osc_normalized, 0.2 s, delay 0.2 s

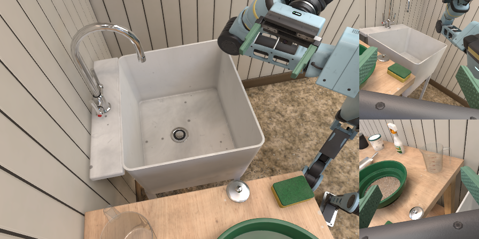R 335 -400 1233, 96 -5 -29, -5 -100 3, 110. L 458 86 1153, -22 -97 -7, -98 22 3, 110. Camera 754 -300 1619, -41 -37 -83, -58 81 -8

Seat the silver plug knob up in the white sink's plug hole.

[0.092, 0.010, -0.072, 0.010, 0.056, -0.015, -0.76, 0.000, -0.001, 0.000, 0.000, 0.000, -0.001, -1.00]
